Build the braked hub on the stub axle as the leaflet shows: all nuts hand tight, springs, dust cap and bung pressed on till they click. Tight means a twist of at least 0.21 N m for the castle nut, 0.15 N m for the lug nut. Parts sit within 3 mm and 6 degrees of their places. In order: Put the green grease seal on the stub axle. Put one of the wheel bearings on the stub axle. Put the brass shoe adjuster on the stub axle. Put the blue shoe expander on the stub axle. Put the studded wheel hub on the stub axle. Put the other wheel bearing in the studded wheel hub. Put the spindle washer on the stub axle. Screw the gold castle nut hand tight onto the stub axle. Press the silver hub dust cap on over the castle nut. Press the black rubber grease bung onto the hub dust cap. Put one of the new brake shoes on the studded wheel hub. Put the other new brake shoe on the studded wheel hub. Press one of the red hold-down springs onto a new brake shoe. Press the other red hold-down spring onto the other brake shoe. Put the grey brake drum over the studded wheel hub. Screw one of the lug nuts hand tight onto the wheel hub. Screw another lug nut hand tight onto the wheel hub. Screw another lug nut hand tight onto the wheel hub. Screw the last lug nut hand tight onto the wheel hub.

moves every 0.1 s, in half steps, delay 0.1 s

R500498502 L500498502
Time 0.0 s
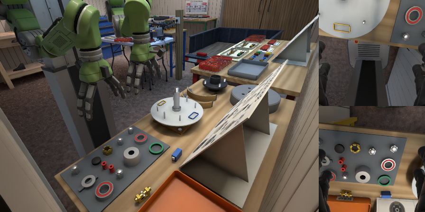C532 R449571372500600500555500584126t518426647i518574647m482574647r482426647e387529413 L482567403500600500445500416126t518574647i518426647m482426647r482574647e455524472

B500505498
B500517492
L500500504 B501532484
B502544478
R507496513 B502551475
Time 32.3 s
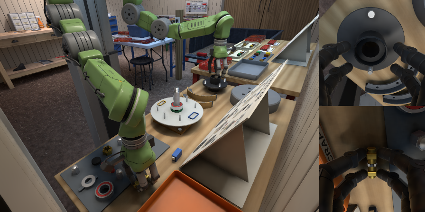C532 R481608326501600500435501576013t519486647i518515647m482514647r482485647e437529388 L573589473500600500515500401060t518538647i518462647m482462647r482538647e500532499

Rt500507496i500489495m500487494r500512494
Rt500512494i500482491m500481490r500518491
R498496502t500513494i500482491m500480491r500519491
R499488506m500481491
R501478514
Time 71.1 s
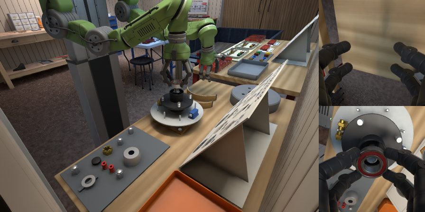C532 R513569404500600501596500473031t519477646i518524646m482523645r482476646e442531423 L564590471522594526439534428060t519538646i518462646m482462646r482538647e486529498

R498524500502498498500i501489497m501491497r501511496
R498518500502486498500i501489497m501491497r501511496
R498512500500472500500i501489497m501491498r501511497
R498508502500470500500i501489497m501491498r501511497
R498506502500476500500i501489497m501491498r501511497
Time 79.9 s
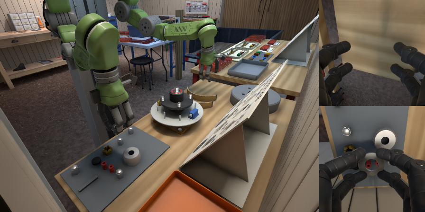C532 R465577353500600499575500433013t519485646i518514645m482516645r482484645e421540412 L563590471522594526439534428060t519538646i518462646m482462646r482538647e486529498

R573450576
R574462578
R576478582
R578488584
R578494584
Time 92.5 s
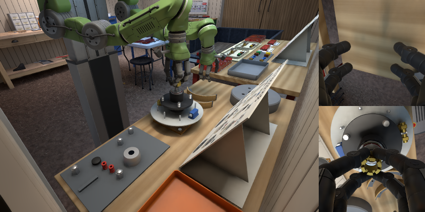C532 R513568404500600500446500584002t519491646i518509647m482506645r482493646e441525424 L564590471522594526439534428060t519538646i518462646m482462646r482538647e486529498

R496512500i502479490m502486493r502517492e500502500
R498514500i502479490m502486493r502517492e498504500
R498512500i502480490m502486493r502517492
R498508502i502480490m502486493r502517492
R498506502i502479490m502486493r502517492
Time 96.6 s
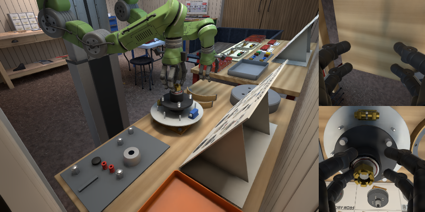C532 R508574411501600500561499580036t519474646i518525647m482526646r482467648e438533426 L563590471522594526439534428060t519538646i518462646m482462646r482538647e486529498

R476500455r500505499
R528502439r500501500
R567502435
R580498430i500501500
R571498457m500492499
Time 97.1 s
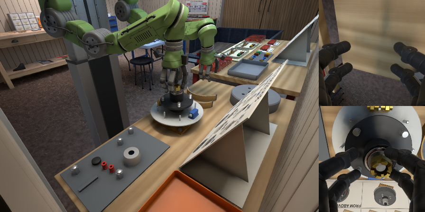C532 R512574400500600502560499580037t519475646i518528647m482529647r482474647e439533423 L564590471522594526439534428060t519538646i518462646m482462646r482538647e486529498

R558500502i500493499m500498500
R519498546i500495499
R467496565
R429496567
R414500576
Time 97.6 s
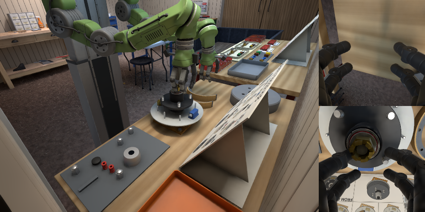C532 R517574404500600500561500580043t518467648i518526647m482526646r482474647e447531422 L564590471522594526439534429060t519538646i518462646m482462646r482538647e486529498

R425498545t500507499
R438502498t500501500r500509498
R476500455r500505499
R529502437r500501500
R567500435
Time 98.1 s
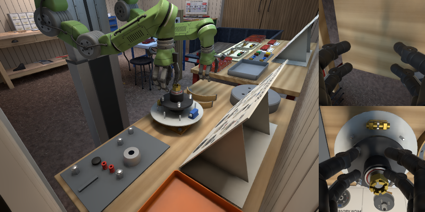C532 R504574406501600500561499580035t518475647i518525647m482527647r482475646e432535426 L563590471522594526439534428060t519538646i518462646m482462646r482538647e486529498

R580498428e582470460 Le500502500
R571500459m500492499
R558498504m500497500
R519498546i500495499m500499500
R467496563i500499500
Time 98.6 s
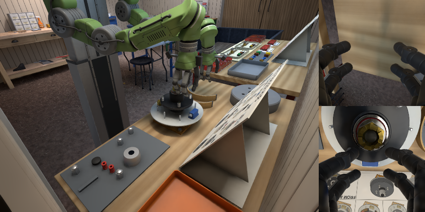C532 R522574399499600501561500580036t518475647i518526647m482525647r482474647e449529420 L564590471522594526439534429060t519538646i518462646m482462646r482538647e486530498

R429498567
R414500576
R423498546t501507499
R438500498t500502500r500509499
R479500454r500505499
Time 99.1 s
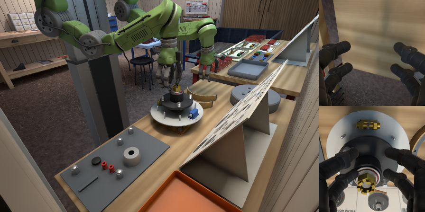C532 R505573412501600500561499580035t519475647i518526647m482525647r482472647e434534427 L563590471522594526439534428060t519538646i518462646m482462646r482538647e486529498

R531502437t500499500
R567502435r500500499
R578500430
R571498459m500493499r500499500
R558498504i500493499
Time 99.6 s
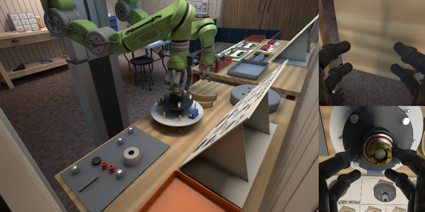C532 R516574397500600501560499580043t519474647i518533648m482527647r482475646e444531421 L564590471522594526439534428060t519538646i518462646m482462646r482538647e486529498

R519498546i500495499m500499500
R467496563
R429498567
R414500574t501506499
R423498544t500508498m500501500
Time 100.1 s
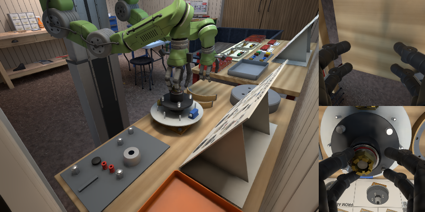C532 R513574407501600499560500580038t519471647i518525646m482525647r482470647e442533424 L564590471522594526439534428060t519538646i518462646m482462646r482538647e485530498

R438500498t500502499r500509499
R478500456
R530502439r500502500
R549502449
R532498467m500494499
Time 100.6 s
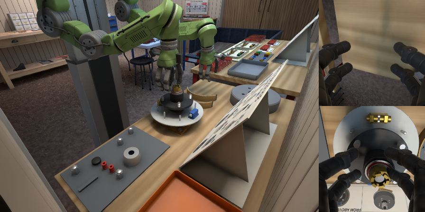C532 R508574404501600501560499580035t519475646i518525646m482533648r482475647e435534425 L563590471522594526439534428060t519538646i518462646m482462646r482538647e486529498

Rm500491498
Rm500496499
hold
Ri500499500m500499500
R515500488
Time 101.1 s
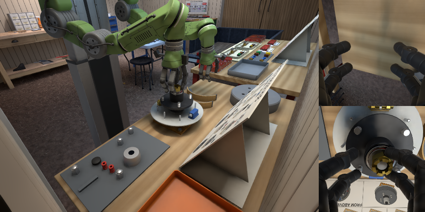C532 R510574401500600500561500579036t519475646i518526647m482527647r482475647e439533423 L563590471522594526439534428060t519538646i518462646m482462646r482538647e486530498

R544500462498502500500m500498500
R562496466m500499500
R560498502i500491499
R524500543i500493499
R469498563i500498500m500501500
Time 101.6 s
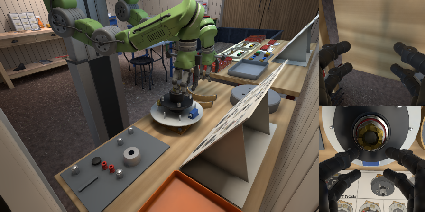C532 R522574399499600500561501579035t519475646i518526647m482525647r482475647e449530420 L564590471522594526439534428060t519538646i518462646m482462646r482538647e486530498

R429496567
R412498575t501506499i500501500
R421496546t500508499
R436502499t500502500
R478502456
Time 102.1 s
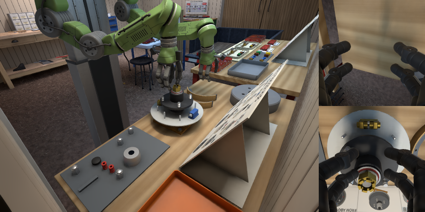C532 R505573412502600499561500579034t518475646i518525647m482526647r482472647e434535427 L563589471522594526439534428060t519538646i518462646m482462646r482538647e485529498

R533502437t500499500
R569500435
R578498430498500500500m500494499
R569498459m500493499
R556498504m500497500
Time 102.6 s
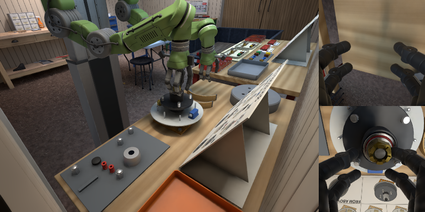C532 R517574397500600500561500579042t518474646i518533648m482527647r482474647e444532421 L564590471522594526439534428060t519538646i518462646m482462646r482538647e486530498

R519498546i500495499m500499500
R467498565i500498500
R429498567
R414500576
R423496544t501507499
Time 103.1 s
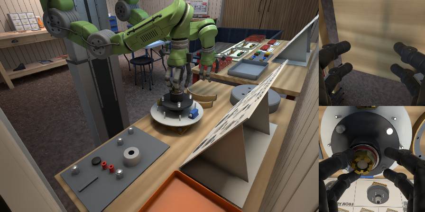C532 R513574407501600498561500579038t518472647i518525647m482525647r482470647e442534424 L564590471522594526439534429060t519538646i518462646m482462646r482538647e486530498

R436500501t500502500
R476500455
R531502437t500499500i500501500
R567502433
R578500430
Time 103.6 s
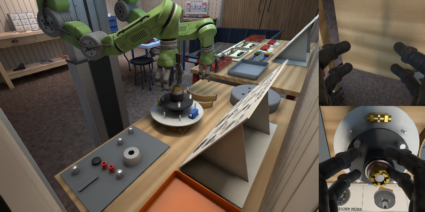C532 R508574403501600500561500580035t518475646i518526647m482534648r482474647e435535425 L563590471522594526439534428060t519538646i518462646m482462646r482538647e486529498

R571500459m500494499
R558496504i500490498m500498500
R519496548
R465496565i500498500
R444498553
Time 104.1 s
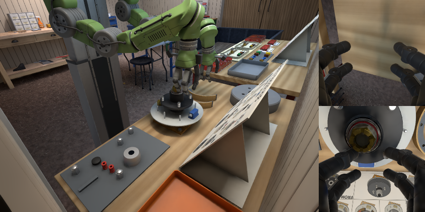C532 R522574400500600500561500579036t518474646i518526646m482525647r482475647e450531421 L564590471522594526439534429060t519538646i518462646m482462646r482538647e486530498

R462500534t501507499
Rt501508499m500501500
hold
R502500502
R496500496i500499500m500498500
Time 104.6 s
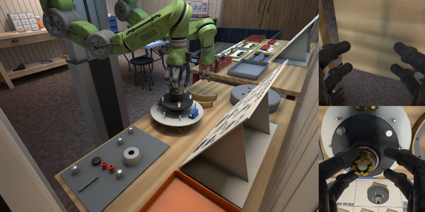C532 R515574407501600499561500579034t519475647i518525647m482526647r482472647e443534424 L563590471522594526439534428060t519538646i518462646m482462646r482538647e486529498

R489500485t499516495i500478492m500477492r500524492
R488500481500514500500t499529487i500459479m500459479r500542479
R493500487500538498500t499532482i500455471m500456471r500545471
R500498496500556498500t499517491i500476486m500474485r500530483
R498496498500562500500t499501500i500485492m500489495r500521490e506500499
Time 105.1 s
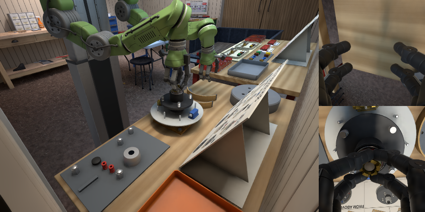C532 R513574404501600500574500568000t520497638i518507641m482504639r482486643e442535424 L564590471522594526439534428060t519538646i518462646m482462646r482538647e486530498

R498496498498552500500t498494504i500493497m500498500r500512495
R498498498498528500500t498489506i500502501m500506503r500503499
Rt498488505i500506502m500509503r500498500
Rt499488505i500509503m500510504r500495501
Rt500492502i500510503m500511503r500492502
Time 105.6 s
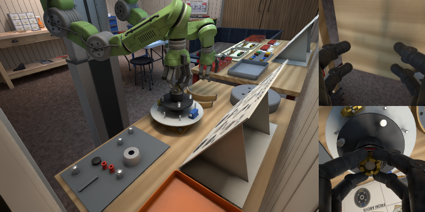C532 R513574404501600499590500544009t519485644i518510642m482511642r482486643e442536424 L563590471522594526439534428060t519538646i518462646m482462646r482538647e486529498

Rt500500501i500503502m500503502r500498502
Rt500499502i500503503m500502503r500498503
R496498502t500502502i500500502m500499502r500501502
Rt500503501i500498501m500498501r500503501
Rt500505500i500496500m500495500r500505500
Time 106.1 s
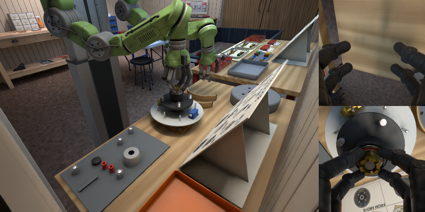C532 R513574404501600499590500544019t519482647i518517646m482517647r482482647e442536424 L564590471522594526439534428060t519538646i518462646m482462646r482538647e486529498

Rt500506500i500496500m500495500r500506500
Rt500506500i500496500m500495500r500502500
Rt500506499i500496500m500495500r500500499
Rt499507499i500496500m500499500r500500499
Rt499507499i500501500
Rt499507499i500501500m500500499
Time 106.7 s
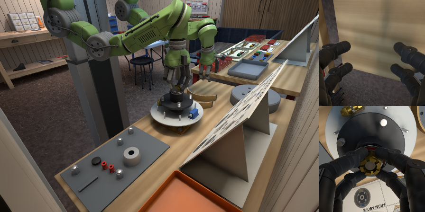C532 R513574404501600499590500544008t519488648i518512647m482512647r482484647e442536424 L564590471522594526439534428060t519538646i518462646m482462646r482538647e486529498

Rt499506497i500494498m500493497r500505498
Rt499512494i500484494m500483493r500515494
Rt499517491i500476489m500474488r500523490
Rt499519490i500474487m500472486r500525488
R498498500500504500500
R498498500500520500500t499520490
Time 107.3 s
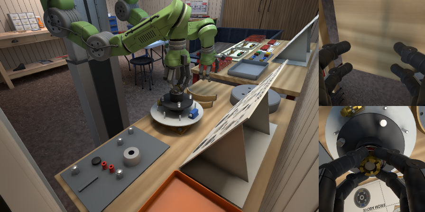C532 R513574404501600499590500544006t519488648i518510647m482512647r482489645e442536424 L564590471522594526439534428060t519538646i518462646m482462646r482538647e486529498

R498498500500538500500
R498498500500548500500
R498498500500548500500
R498498500498532500500
Re500486500
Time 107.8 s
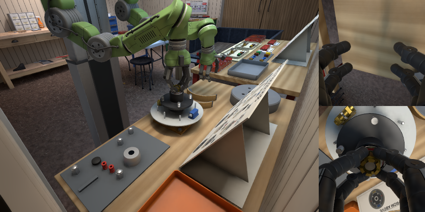C532 R513574404500600500599500517005t520488648i518509647m482512647r482489645e443537423 L564590471522594526439534428060t519538646i518462646m482462646r482538647e486529498

hold
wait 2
Rt499520490i500478487m500474486r500519490
Rt499509494i500489493m500485492r500509495
Rt499489498i500511499m500508498r500489500
Rt499476499i500527500m500524499r500474502
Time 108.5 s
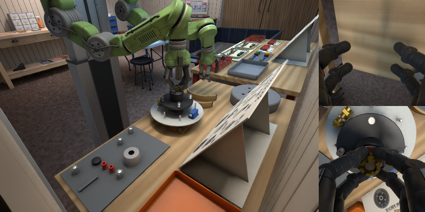C532 R513574404500600499599500513005t520488647i518509646m482512647r482489645e442536423 L564590471522594526439534428060t519538646i518462646m482462646r482538647e486529498

R498496502500504500500t499473500i500530501m500528500r500471502
Ri500522501m500521501
Rt500494500i500509500m500509500r500492500
R498500500i500502500m500502500
hold
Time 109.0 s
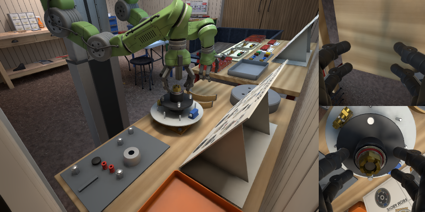C532 R513574404500600499599500511061t519461646i518538647m482538647r482461646e442536423 L564590471522594526439534428060t519538646i518462646m482462646r482538647e486529498

Rt500501500
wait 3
R498488502
R496476500
R491460491500504500500
R480450478500508500500
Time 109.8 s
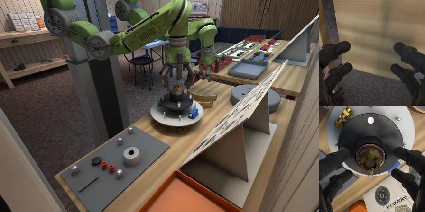C532 R513571404500600499599500510061t519462646i518538647m482538647r482461646e443535423 L564590471522594526439534428060t519538646i518462646m482462646r482538647e486529498

R461456454500512500500
R443468432500516500500
R434482419502518500500
R432490415500518500500
R432504415500516502500
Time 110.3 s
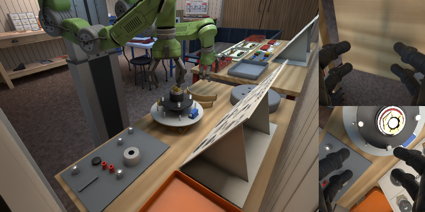C532 R502562388501600500600499497061t519462646i518538647m482538647r482461646e437529420 L563590471522594526439534428060t519538646i518462646m482462646r482538647e486529498

R434516417500516502500
R438536423500518502500
R443552428500518500500
R448568434500518500500
R452574441498516500500
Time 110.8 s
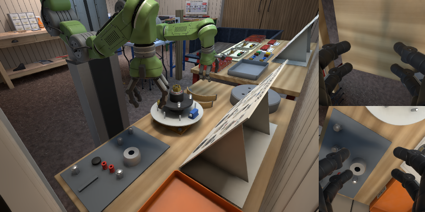C532 R486571368501600501598500482061t519462646i518538647m482538647r482461646e431533414 L564590471522594526439534428060t519538646i518462646m482462646r482538647e486529498

R454580443498516500500
R455580445498518500500
R457576447498518500500
R461570452498516500500
R468556462500512500500
